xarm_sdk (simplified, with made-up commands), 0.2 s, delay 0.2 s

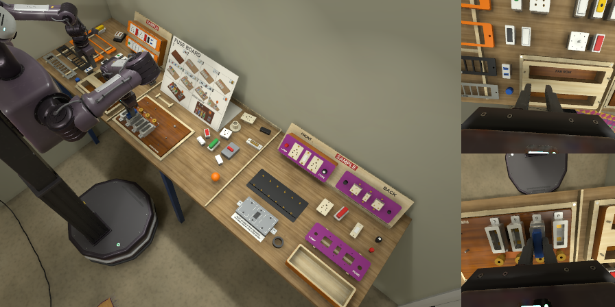R 369 -20 78, 0 0 -100, 0 100 0, 17. L 420 342 131, 0 0 -100, 0 -100 0, 28. Base. Camera -44 -1029 1270, 40 35 -85, 67 -74 0
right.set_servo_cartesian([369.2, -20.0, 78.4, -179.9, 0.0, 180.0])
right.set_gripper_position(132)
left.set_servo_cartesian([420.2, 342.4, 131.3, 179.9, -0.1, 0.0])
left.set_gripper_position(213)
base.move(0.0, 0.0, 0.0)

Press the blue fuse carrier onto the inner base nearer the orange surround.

right.set_servo_cartesian([368.1, -20.7, 66.8, -179.9, -0.1, 180.0])
right.set_gripper_position(4)
left.set_servo_cartesian([420.2, 342.5, 131.3, 180.0, -0.1, 0.0])
